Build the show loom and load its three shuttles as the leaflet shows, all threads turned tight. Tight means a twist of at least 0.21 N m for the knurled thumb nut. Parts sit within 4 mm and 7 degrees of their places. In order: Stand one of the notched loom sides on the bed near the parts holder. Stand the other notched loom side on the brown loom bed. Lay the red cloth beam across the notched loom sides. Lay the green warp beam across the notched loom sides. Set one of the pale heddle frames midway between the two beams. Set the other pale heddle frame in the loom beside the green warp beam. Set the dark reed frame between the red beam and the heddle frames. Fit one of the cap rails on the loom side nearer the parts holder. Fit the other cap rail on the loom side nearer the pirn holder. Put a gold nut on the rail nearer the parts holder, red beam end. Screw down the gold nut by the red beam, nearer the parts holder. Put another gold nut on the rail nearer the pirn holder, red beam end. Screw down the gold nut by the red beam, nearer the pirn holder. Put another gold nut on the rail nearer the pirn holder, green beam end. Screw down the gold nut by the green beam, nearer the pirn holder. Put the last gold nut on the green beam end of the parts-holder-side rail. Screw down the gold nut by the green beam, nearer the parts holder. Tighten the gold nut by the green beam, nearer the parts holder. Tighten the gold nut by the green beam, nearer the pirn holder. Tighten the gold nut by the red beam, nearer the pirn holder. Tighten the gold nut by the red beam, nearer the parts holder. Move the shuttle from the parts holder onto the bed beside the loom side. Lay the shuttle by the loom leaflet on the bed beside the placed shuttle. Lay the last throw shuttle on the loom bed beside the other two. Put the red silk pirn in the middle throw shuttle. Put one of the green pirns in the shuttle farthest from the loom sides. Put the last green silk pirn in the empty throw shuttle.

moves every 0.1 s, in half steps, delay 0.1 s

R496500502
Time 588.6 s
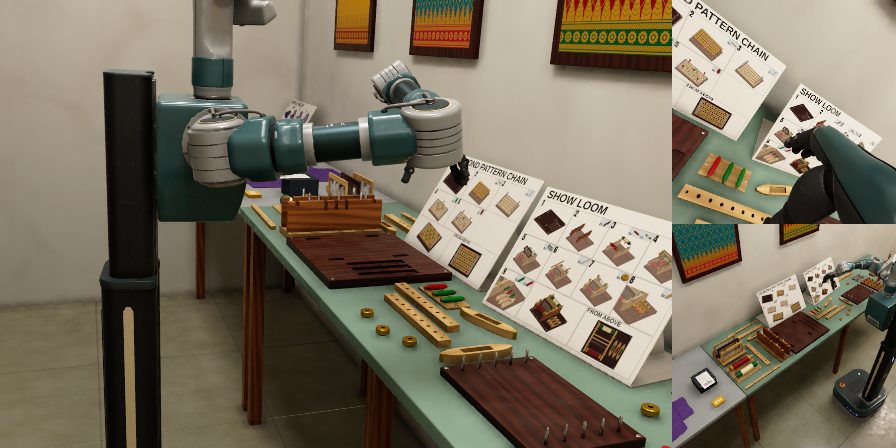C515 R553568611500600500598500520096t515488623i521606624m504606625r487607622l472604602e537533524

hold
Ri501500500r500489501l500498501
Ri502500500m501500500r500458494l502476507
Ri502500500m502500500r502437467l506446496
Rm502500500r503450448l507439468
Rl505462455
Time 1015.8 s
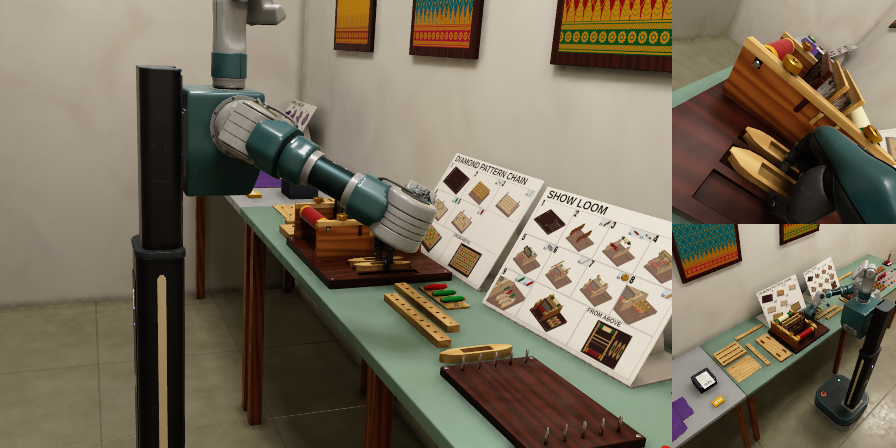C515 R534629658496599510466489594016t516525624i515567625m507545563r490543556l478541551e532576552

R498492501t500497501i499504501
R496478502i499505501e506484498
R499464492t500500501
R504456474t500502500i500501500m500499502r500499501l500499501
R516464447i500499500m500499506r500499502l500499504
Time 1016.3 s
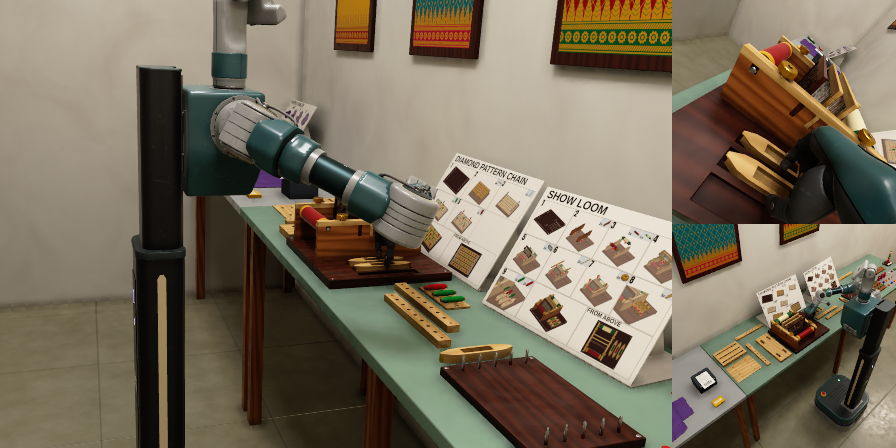C515 R534626657496599510466489594021t515522625i515571626m507545563r490543556l478541551e532573551

R524482420m500498507r500498506l500499503
R529500402i500498500m499499507r500499504l501499506
R531506397m499500502r500499507l501499504
R532504399500500500500m500500502r500499505l501499504
R531504397m500500502r500499503l500500502
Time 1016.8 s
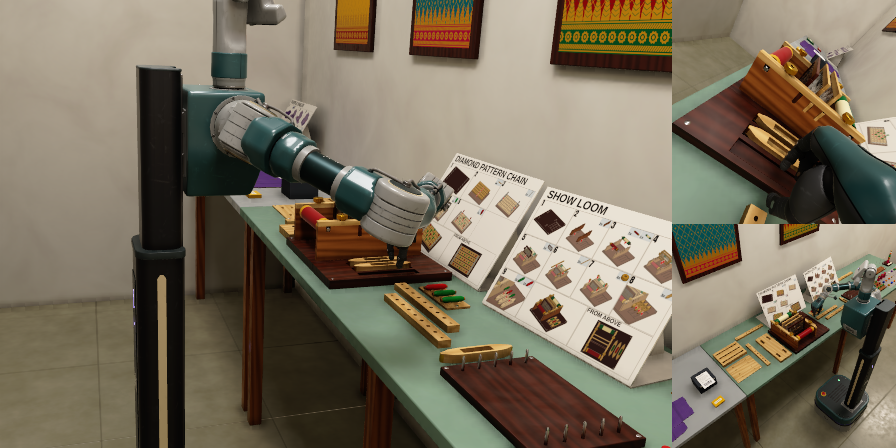C515 R540622637496599510466489594018t516524624i515570626m506543571r490541562l478539557e525569535

R531504397r500500502e457472442
R531506397m500500502r500500501e461472450
R530504400500500500500m500501502e461476456
R530504400e464480463
R531504397e466478467
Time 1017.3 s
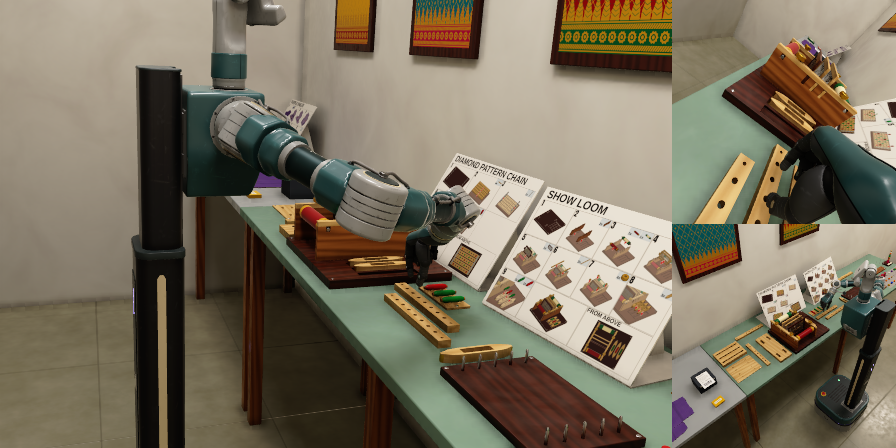C515 R549623610496599511466489594018t516524624i515570626m506543573r490540566l478539559e514562520

R531506397
R531504397
R530504400
R532504399500500500500
R530504400
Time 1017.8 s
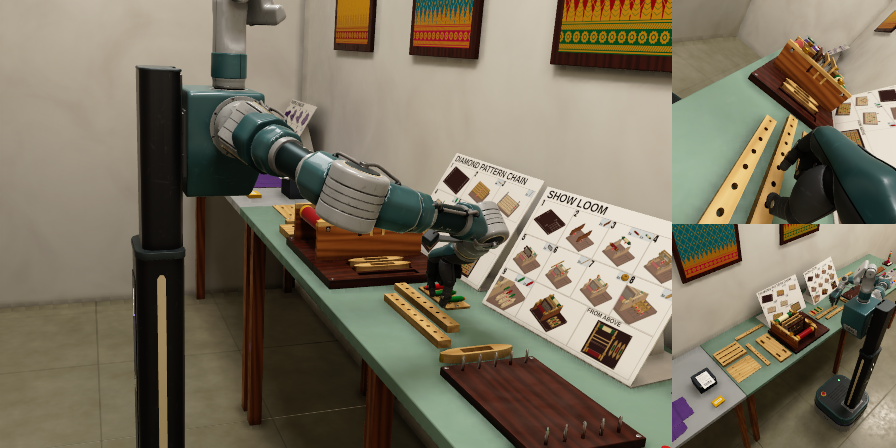C515 R558624583496599511466488593018t516524624i515570626m506543574r490540566l478539559e506558513

R531504397
R531504397
R529504402
R527502412
R520502430
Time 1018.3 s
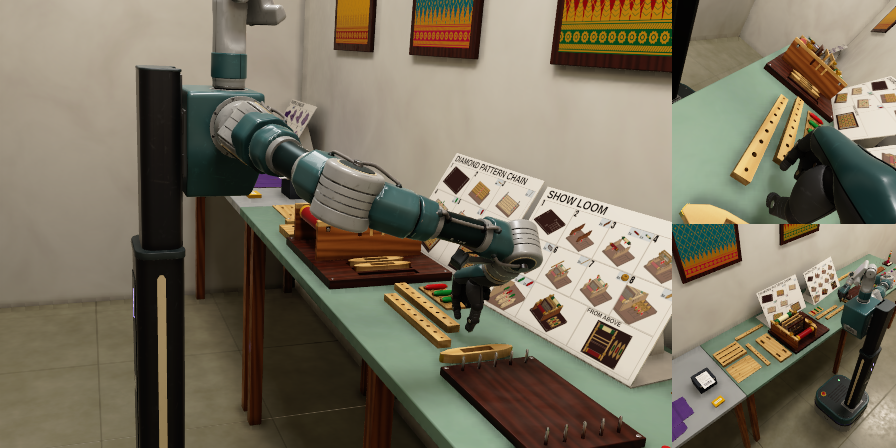C515 R567626557496599512467488593018t516524624i515570626m506543574r490540566l478539559e505557512

R513502451500500500500
R507500471
Re509496505
hold
hold
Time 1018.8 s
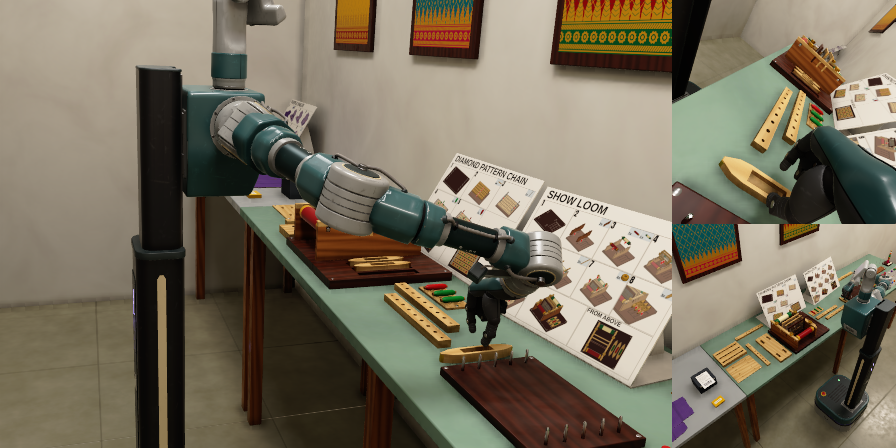C515 R570626545496599512467487593018t516524624i515570626m506543574r490540566l478539559e507558514

hold
hold
R498508501t499498500i500502500
R498516501498502501500t499496500i500503500
R496524502i500503500
R496528502t500498500
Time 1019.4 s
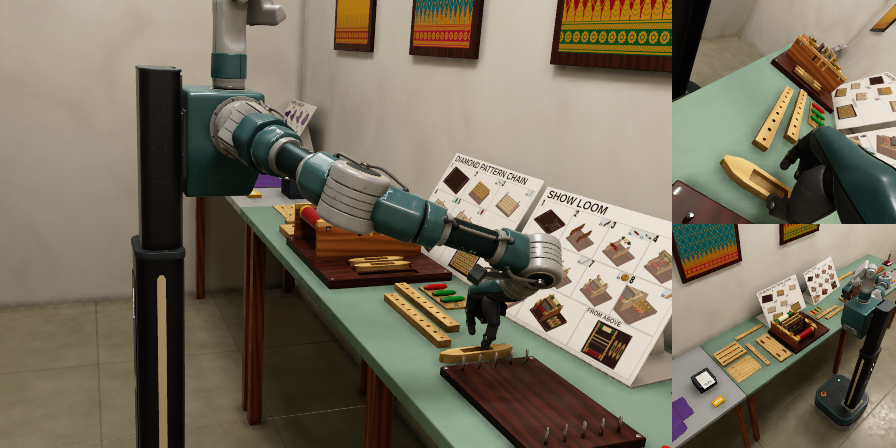C515 R570628545496599511467488594020t515522624i515571626m506543574r490540566l478539559e507558514

R496526500
R497520499
R498510501
hold
hold
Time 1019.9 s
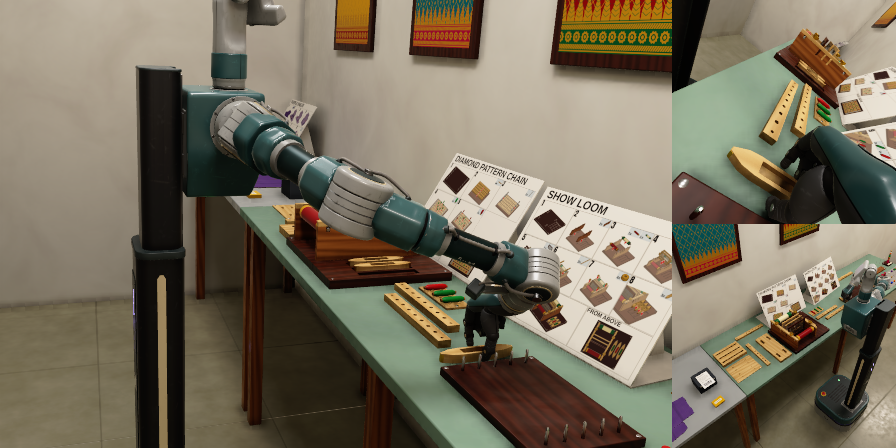C515 R570634545495599511467488594023t515520624i515573626m506544574r490540566l478539559e508561515

hold
hold
hold
R496496502
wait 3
Rt500506500i500493500
hold
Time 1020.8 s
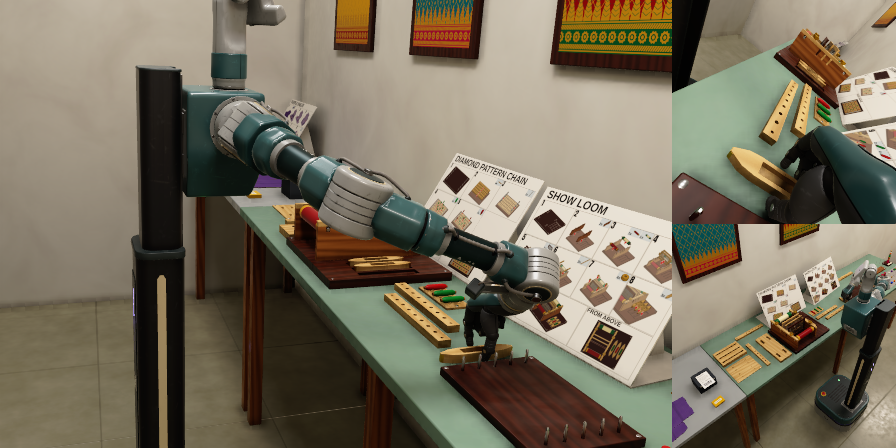C515 R570634545496599511467488594023t515520624i515573626m506544574r490540566l478539559e508561515

Ri500493500
Rt500504500i500493500
Rt500501500i500498499
Rt501504499i501494498
Rt501509498i502491497m500500497r500500497l501500498
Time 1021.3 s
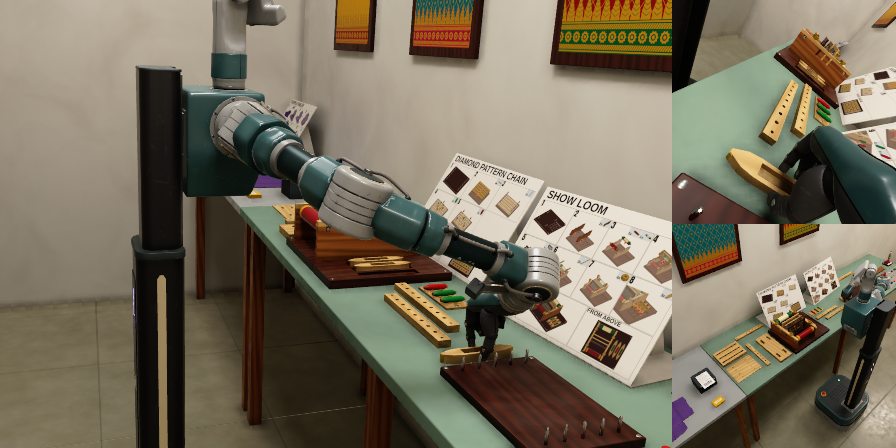C515 R570634545496599511467488594014t515525625i515566626m506544574r490540566l478539559e508561515

Rt501511497i502490497
R496488502m500500497r500500497l501501497
R497474503i501490498m500500497r500500497
R495456513m500500497r500500497l500500498
R489442529m500500497r500500497l500500498
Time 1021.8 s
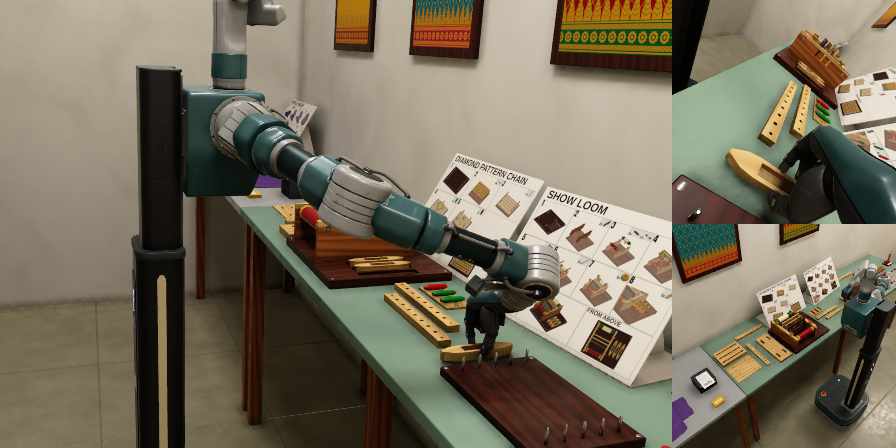C515 R570632545496599511467488594013t515526624i516565625m507544571r490540562l479540556e508560515

R480446554
R472466580i501490497m500500497r500501497l500501498
R465488600
R464496607m500500497r500501498l500501498
R464498607
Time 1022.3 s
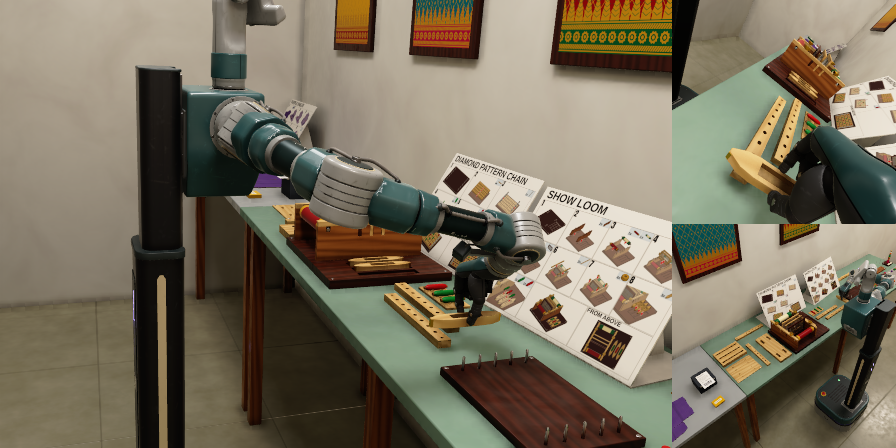C515 R565622560496599511467489594013t515526624i515564625m507544566r490541558l478541553e504556511

R464498607502502499500m500501498r499501498l500501498
R464498607e513506510
R462498608e520510515
R464498607e527512521
R464498607
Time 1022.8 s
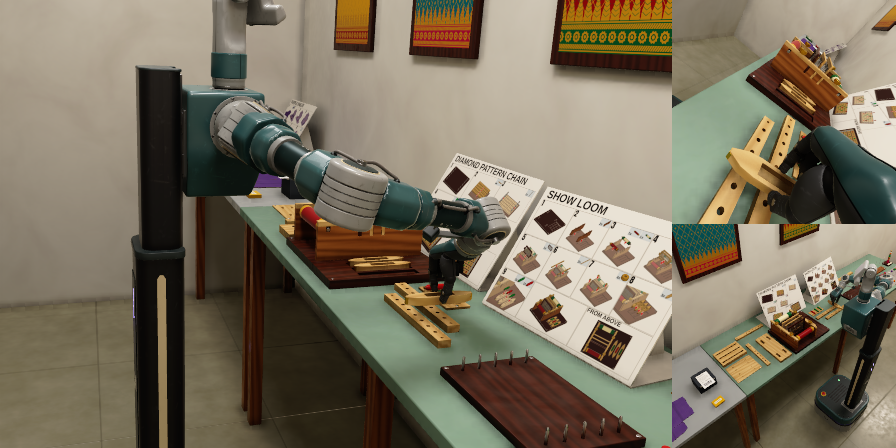C515 R556622588496599511468488594014t515526624i515564625m507545563r490542556l478542551e507557513

R464498607
R462498608
R463498606
R464498607
R464498607
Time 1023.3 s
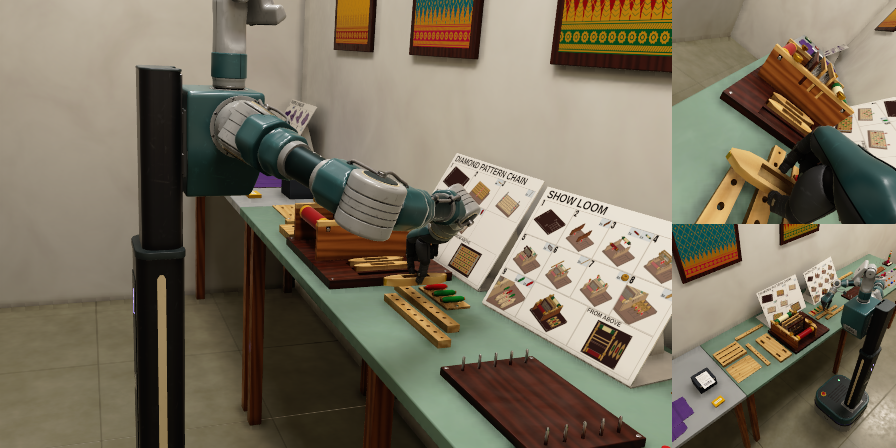C515 R547622615496599511468488594014t515526624i515564625m507545563r490542556l478542551e516563522

R462498608e545520559
R464498603e544516561
R467498595e540516561
R474504575
R482512545
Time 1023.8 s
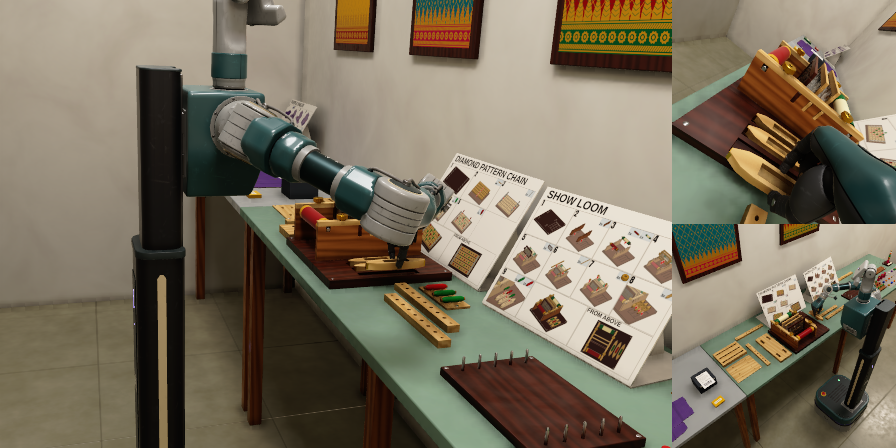C515 R539622642496599511468488594014t515526624i515564625m507545563r490542556l478542551e527569537

R491516519
R496510506
R497502503
hold
hold
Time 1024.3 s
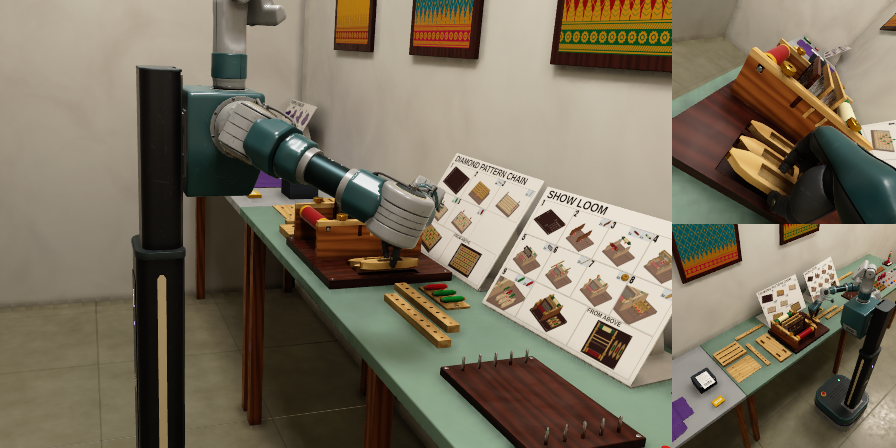C515 R537624648496599511468488594014t515526624i515564625m507545563r490542556l478542551e529571542

R498500501
R497504503500498500500
R498508505
R498510505497498499500
R496510502
R496510502
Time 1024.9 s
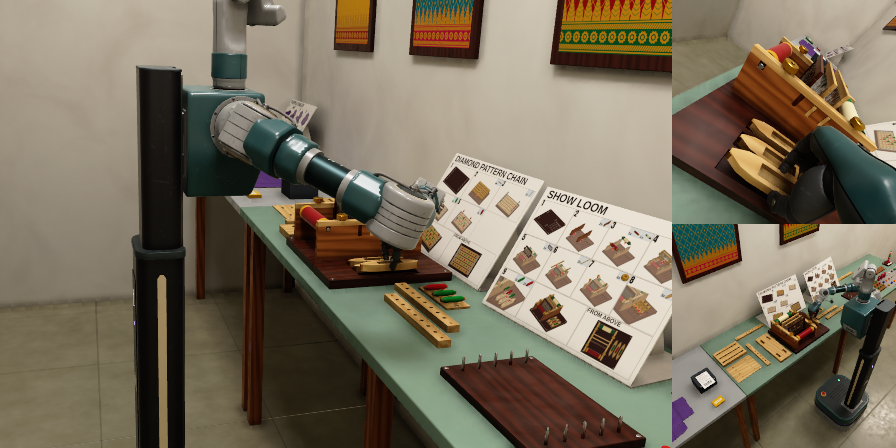C515 R537626648496599510467489594014t515526624i515564625m507545563r490542556l478542551e529572543

R496510502
R498510501
R498510501
R498510501
hold
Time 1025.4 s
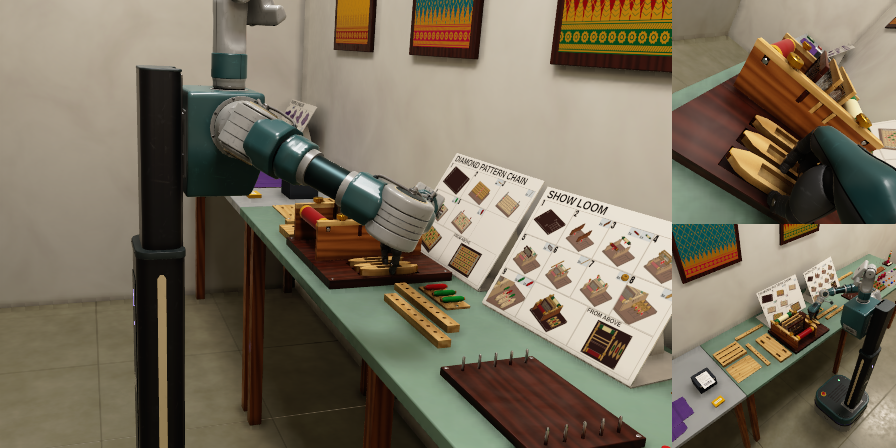C515 R537629648496599510467489594014t515526624i515564625m507545563r490542556l478542551e529573544

hold
R496500502
hold
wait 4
R498502501
hold
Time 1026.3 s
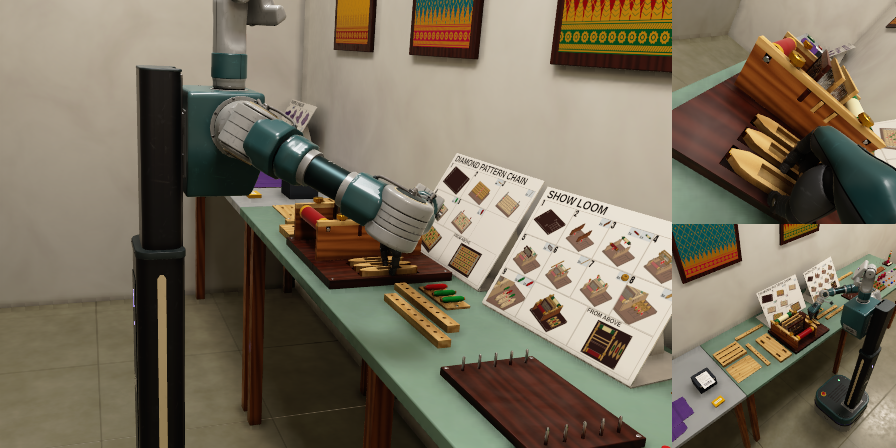C515 R537629648496599510467489594014t515526624i515564625m507545563r490542556l478542551e529574544

hold
Rt500505499i501495499r500501500
Rt500499500i500499500r500500499
Ri500501500r500499500
Rt500498500i500501500r500499500
Rt500497500i500503500
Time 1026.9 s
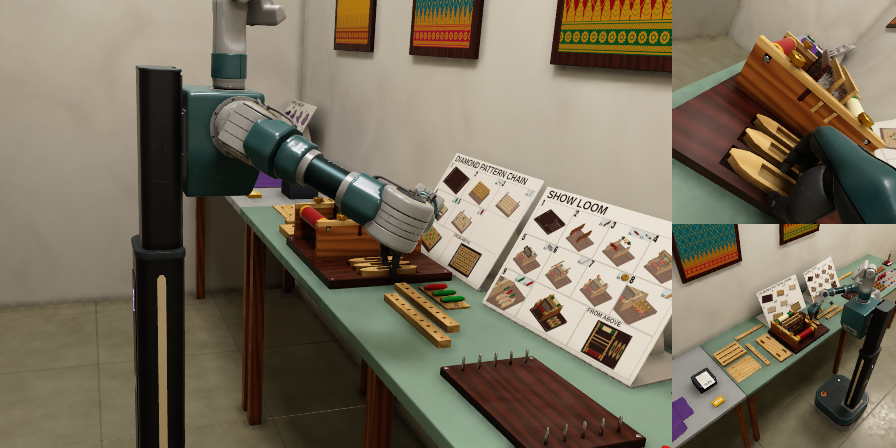C515 R537629648496599510467489594015t515525624i515565626m507545563r490542556l478542551e529574544

Rr500501500
hold
R496500502t500497500i500503500
Ri500504500
Ri499504500
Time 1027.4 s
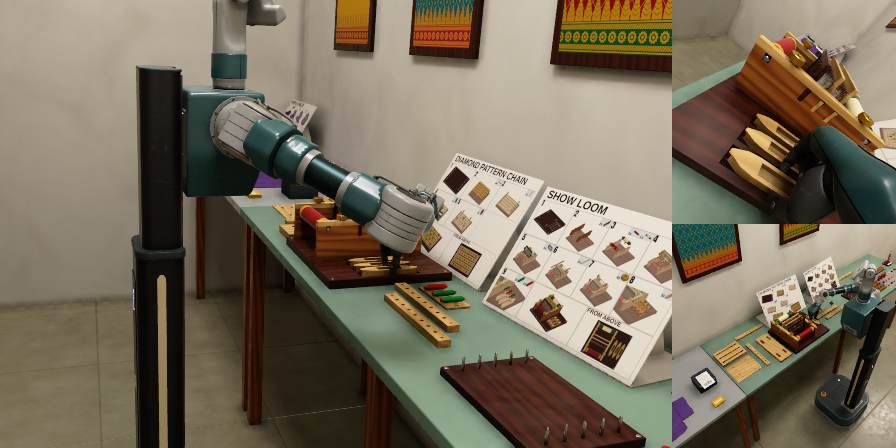C515 R537629648496599510467489594017t515524624i515566625m507545563r490542556l478542551e529574544

R496492502t500498501i499505501
R496476502
R509464496t500501500
R528460484497500499500t500503500i500502500m500500501r500500501l500500501
R554472468495500498500m500499505r500500503l500498504
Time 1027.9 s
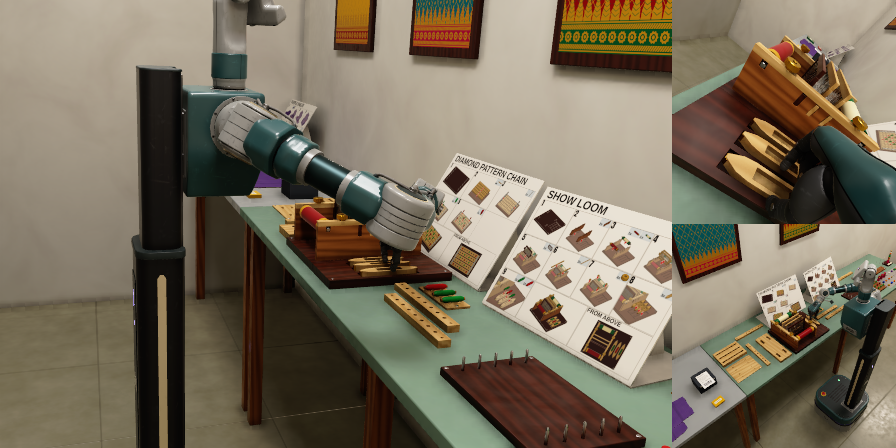C515 R537625648496599510467489594022t515521624i515570626m507545563r490542556l478542551e529572543

R577494456492500497500i501499500m500500506r500499503l500499503
R588512451489500496500i500499500m500500506r500499506l501498505e504486500
R584516453489500496500i500499500m499500506l500500503
R568512460489500496500m499499504l500500503
R546508471m500499503r500500502l500500502
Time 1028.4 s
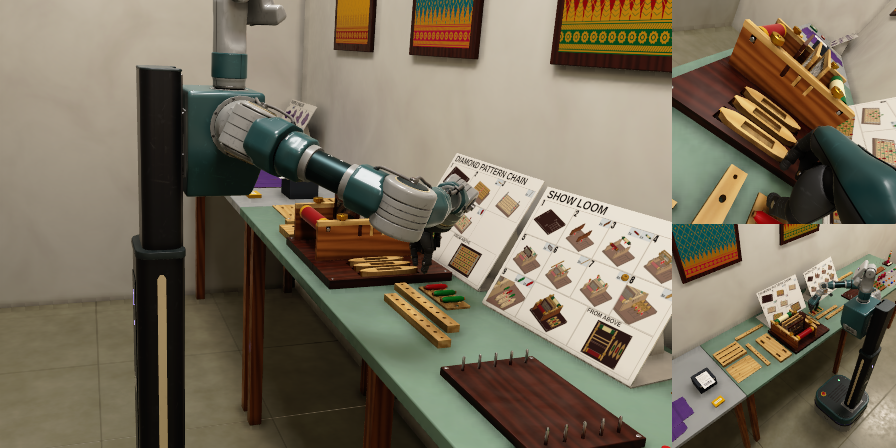C515 R556624637499600504467496594018t515524624i515570626m507544571r490541562l478540556e530568542

R526504484r500500502
R510502493497500499500m500500501r500500502
Rr500500502l501500501
hold
Rl501499501
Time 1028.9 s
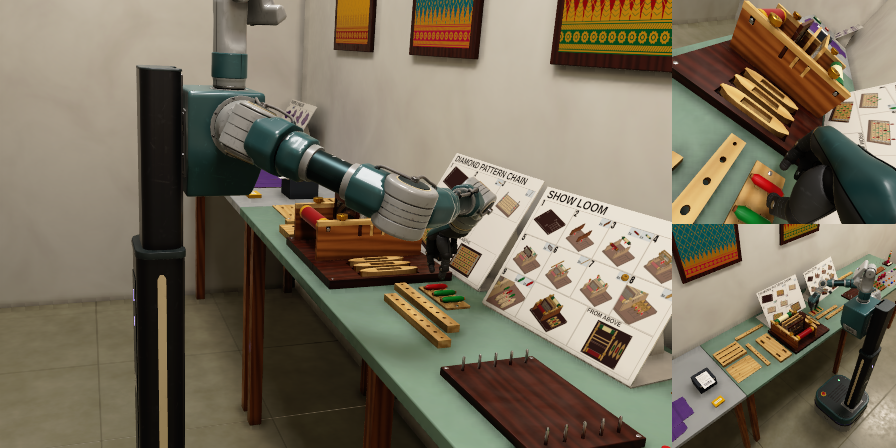C515 R563626633499600500467500594018t515524624i515570626m506543574r490541565l478540559e531568543

R496504502i500498500
R496512502499502498500t500505499i500494499m500500499r500500499l500500499
R497522503t500502500i500497500m500501500r500499500l500500501
R499528503t500502500i500497500l500500501
R499528503502502499500t500505499i501494499m500500499r500500499l500500499
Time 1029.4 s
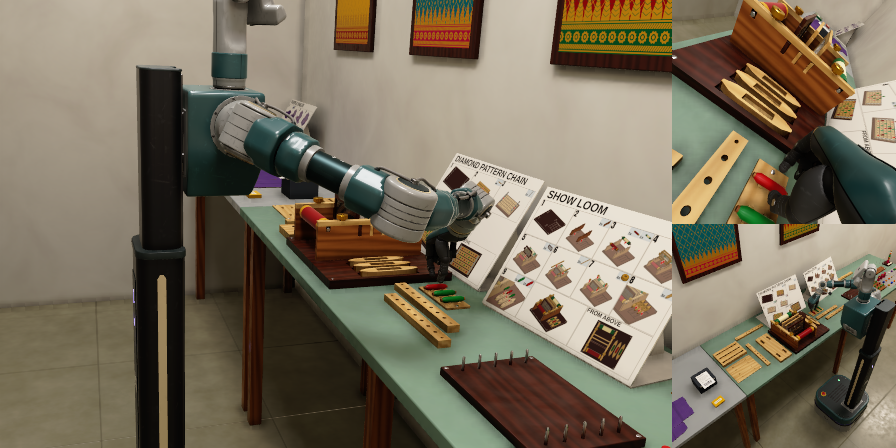C515 R563629633500600500467500595014t515526624i515567625m506543574r490540566l479539560e530569544

R498524501t500500501i500498500m500500501r500501500l500500499
R496516500t500500501i500501500m500500501
Rr500500501l500500501
R499500503
hold
